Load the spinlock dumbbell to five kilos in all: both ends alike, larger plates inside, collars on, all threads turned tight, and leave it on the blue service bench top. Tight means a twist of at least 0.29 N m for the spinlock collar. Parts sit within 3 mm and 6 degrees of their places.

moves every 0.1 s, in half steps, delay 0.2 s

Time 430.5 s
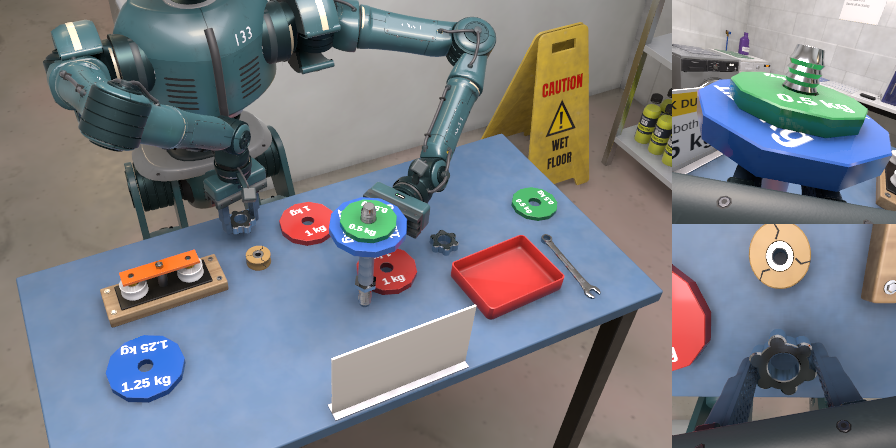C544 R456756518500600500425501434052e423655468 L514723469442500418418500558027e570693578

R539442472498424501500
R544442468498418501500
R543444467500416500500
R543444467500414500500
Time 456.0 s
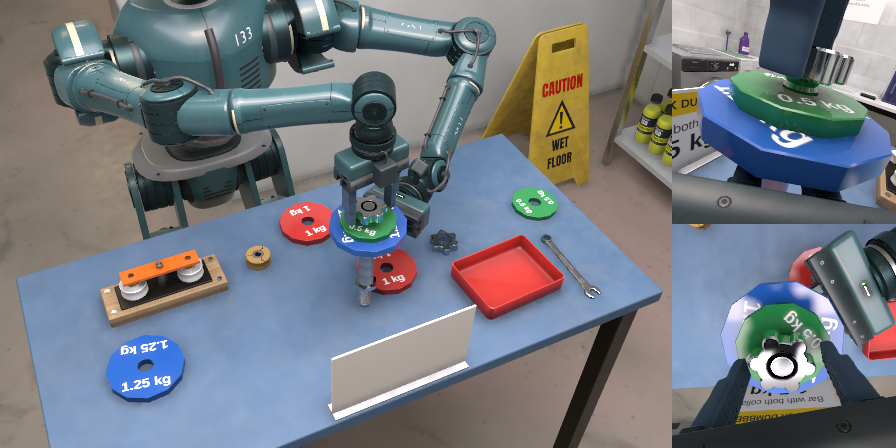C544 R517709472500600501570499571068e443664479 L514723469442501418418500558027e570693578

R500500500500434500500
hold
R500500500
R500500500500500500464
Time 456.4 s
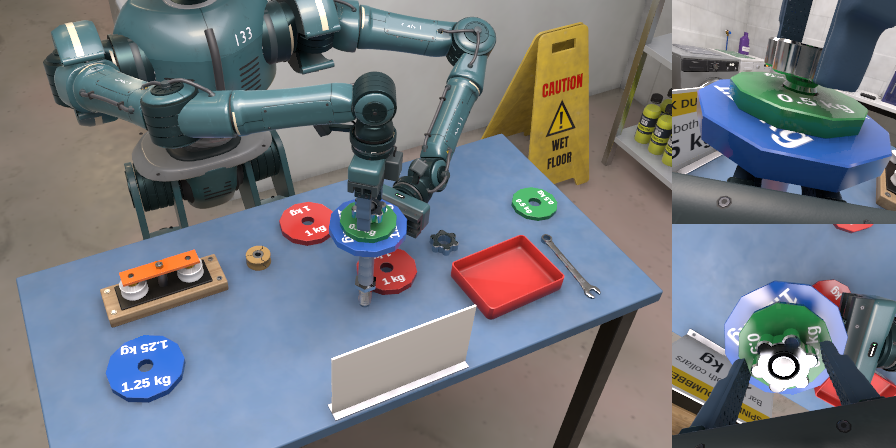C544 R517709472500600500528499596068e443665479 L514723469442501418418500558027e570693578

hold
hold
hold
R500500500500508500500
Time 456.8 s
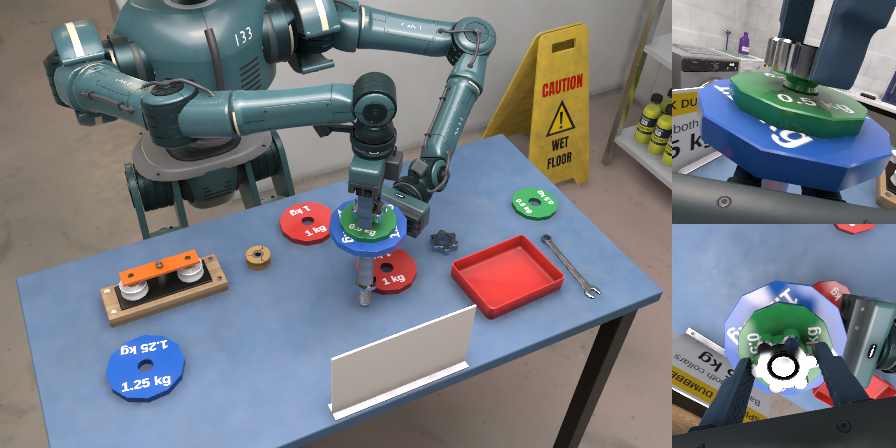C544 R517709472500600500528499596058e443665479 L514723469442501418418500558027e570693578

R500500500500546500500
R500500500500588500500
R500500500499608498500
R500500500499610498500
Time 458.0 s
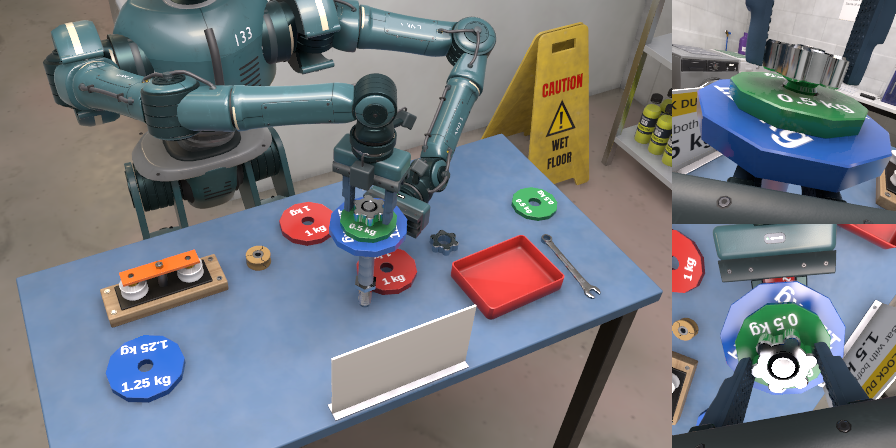C544 R516709472498600501578502437058e443662480 L514723469442500419419500558027e570693578

R504500500497612495500
R504500500497612495500
R503500498496610498500
R503502498496610498500
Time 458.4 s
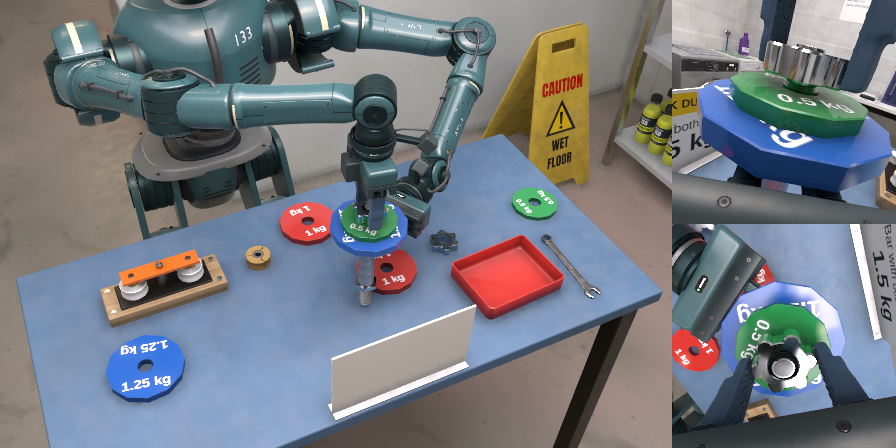C544 R516709473499600502516502401058e443662480 L514723469442500418418500558027e570693578

R503502498496612498500
R502502496496612498500
R502502496496612498500
R502502496497612499500
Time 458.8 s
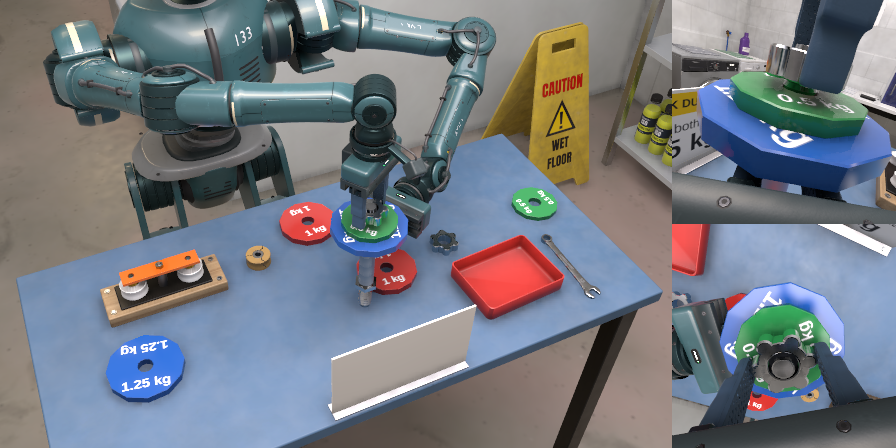C544 R517710473500600501431501427058e443660481 L514723469442500418418500558027e570693578

R502502496499612498500
R502502496499612498500
R501502497499612498500
R501502497498612497500e500482504
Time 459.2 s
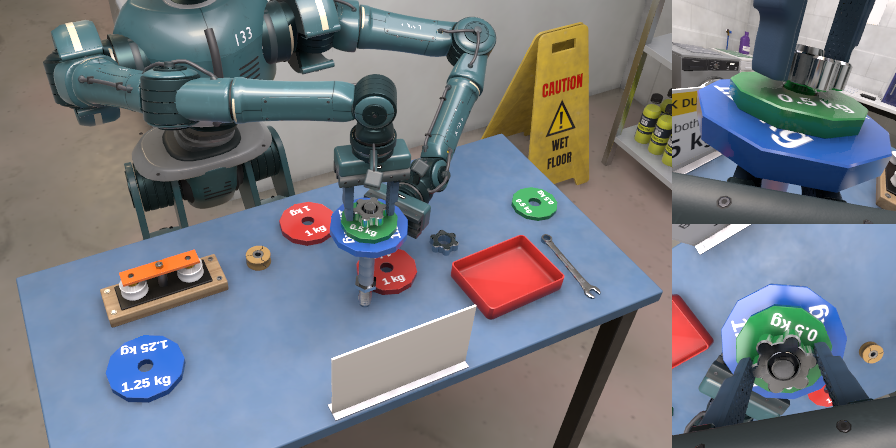C544 R517710473500600501400500501058e443659481 L514723468442501418418500558027e570693578

R502502496498610497500
R502502496498612497500
R502502496498612497500
R502502496496604498500
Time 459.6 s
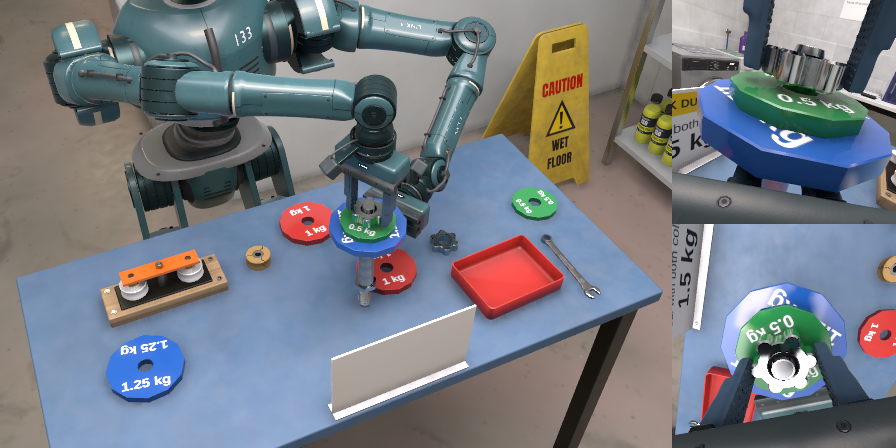C544 R517710473499600501433499574058e443656483 L514723469442501418418500558027e570693578

R502500496496566498500
hold
hold
R500500496497500499500
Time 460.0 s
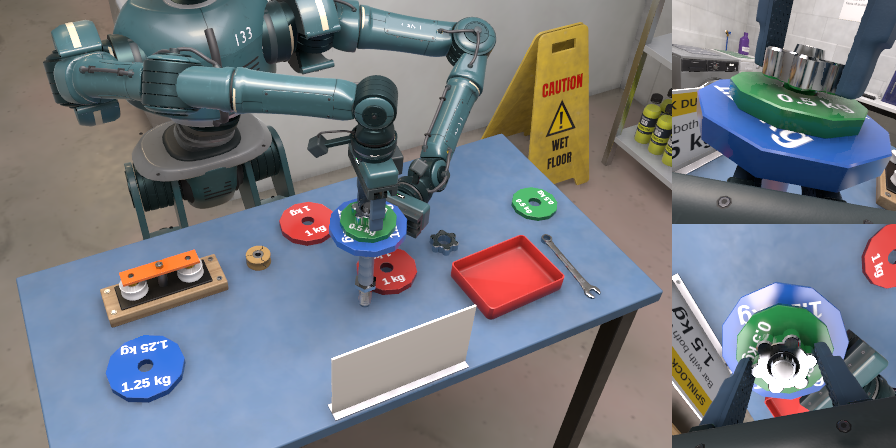C544 R517710473500600502476498597058e443655484 L514723469442501419419501558027e570693578

hold
R501500497
R501500497497500499511
hold
hold
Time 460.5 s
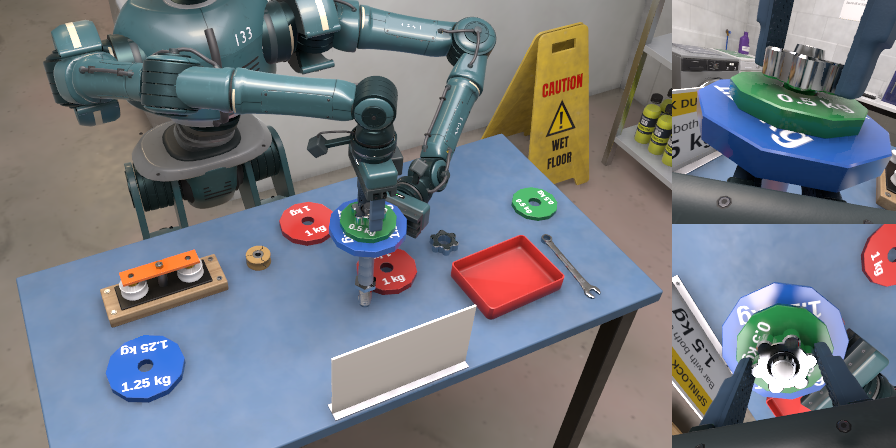C544 R517710472500600502476498597059e443655484 L514723469442501419419500558027e570693578

hold
R500500500500492500500
R500500500500454500500
R500500500500414500500
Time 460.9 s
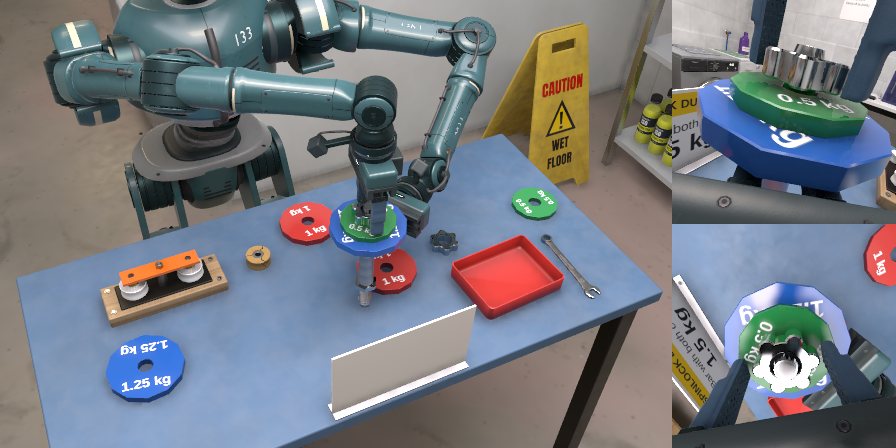C544 R517710472500600501476499597069e443655484 L514723469442501418418500558027e570693578

R500500500500394500500
R500500500500390500500
R500500500498388501500
R500500500498388501500
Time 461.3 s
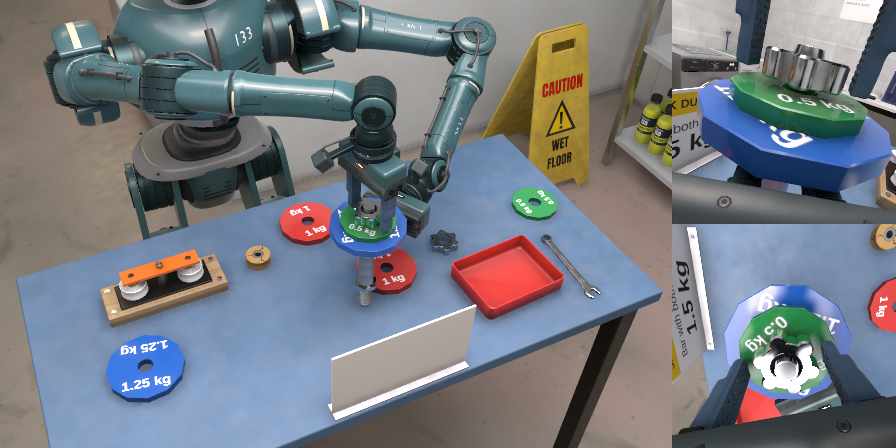C544 R517710472500600501424500565069e442657482 L514723469442501418418500558027e570693578

R498500501499388503500
R500500500501390502500
R500500500501390502500
R500502500500388500500
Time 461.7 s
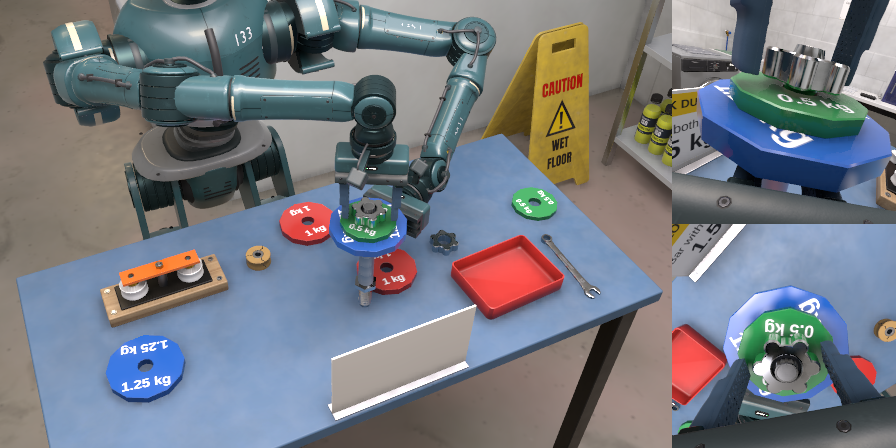C544 R517710472500600500400500498069e442658481 L514723469442501418418500558027e570693578

R500500500500388500500
R500500500500390500500
R501500502501390502500
R500500500498390501500
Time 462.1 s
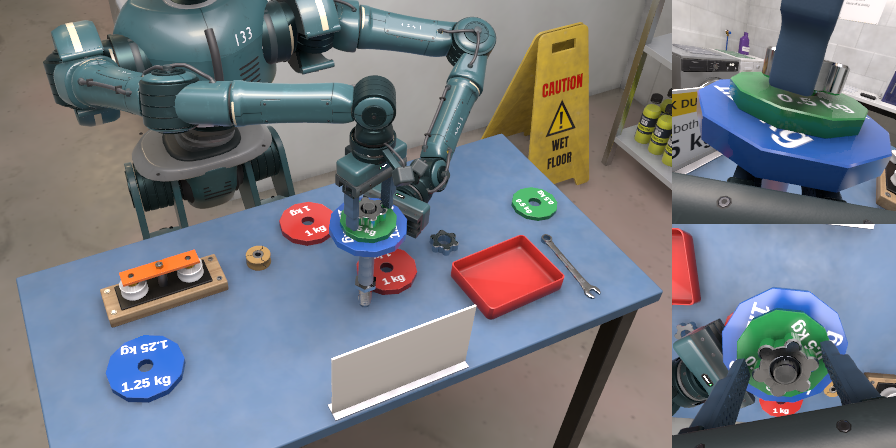C544 R517710472500600500442501419069e442660480 L514723469442501418418500558027e570693578

R500500500498388501500
R499500498500388500500
R500500500501388502500
R500500500501390502500
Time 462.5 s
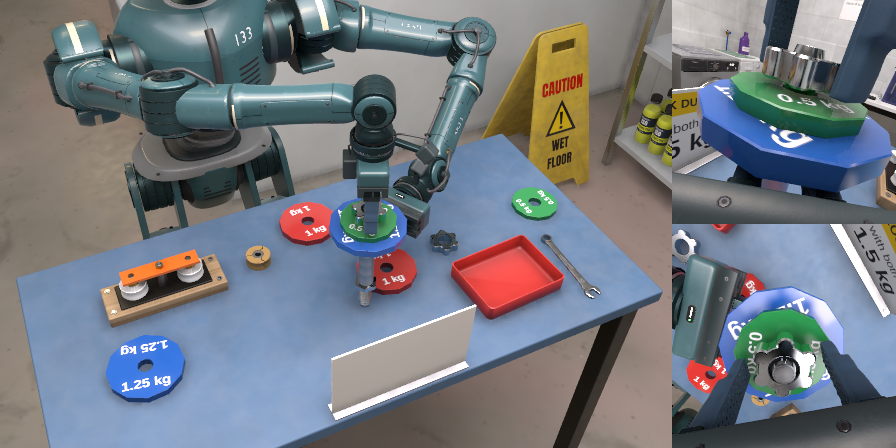C544 R517710472500600500510500400069e442662480 L514723469442501418418500558027e570693578

R501500502501390502500
R500500500500388500500
R500500500498388501500
R500500500498390501500
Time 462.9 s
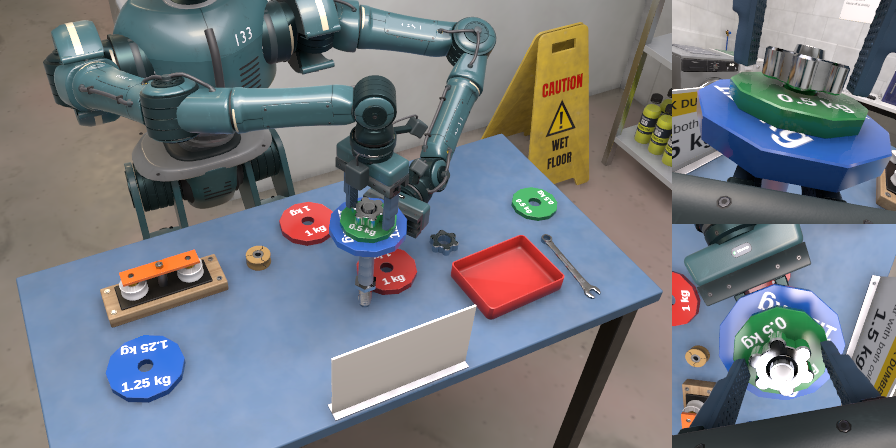C544 R517710472500600501585500448069e443663479 L514723469442501418418500558027e570693578

R500500500501390502500
R499502498501390502500
R500502500501388502500
R500500500498388501500
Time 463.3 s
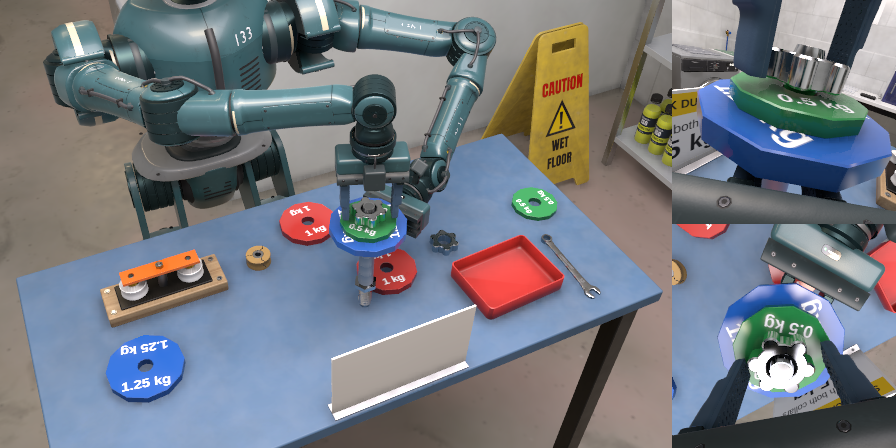C544 R517710472500600501596500527069e443665479 L514723469442501418418500558027e570693578

R500498500498388501500
R500500500501396502500
R500500500501434502500
hold
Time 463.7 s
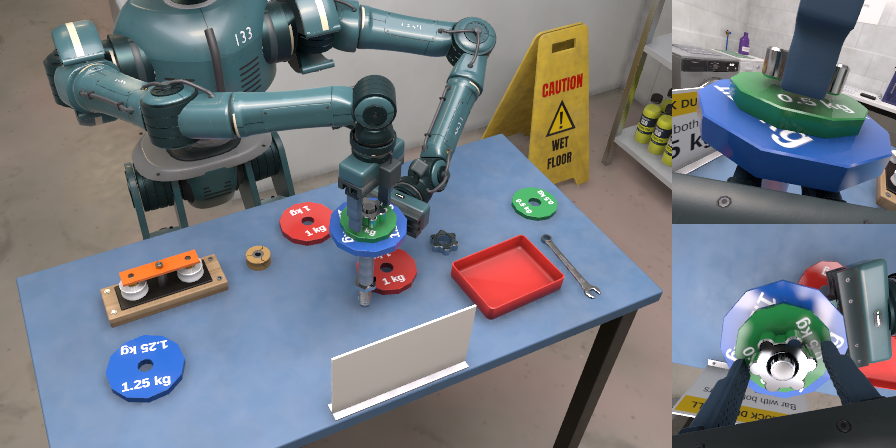C544 R517710472500600500546500589069e443666479 L514723469442501418418500558027e570693578

hold
R500500500500500500464
hold
hold
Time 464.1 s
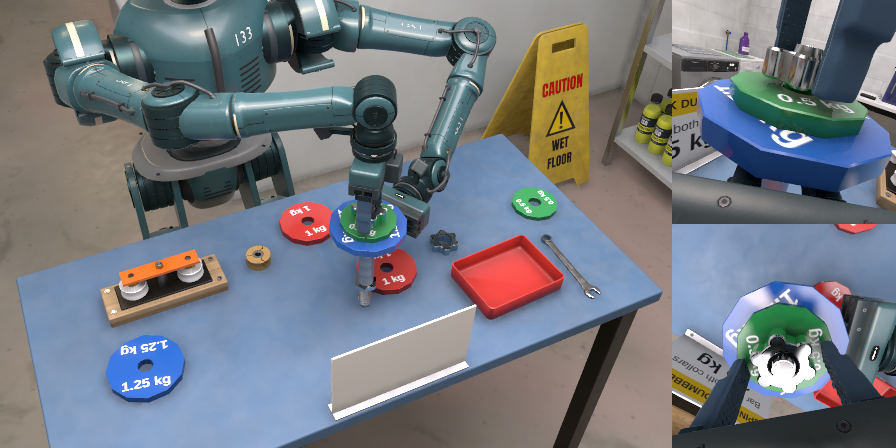C544 R517710472500600500528500596069e443666479 L514723469442501418418500558027e570693578

hold
hold
hold
R500500500500508500500
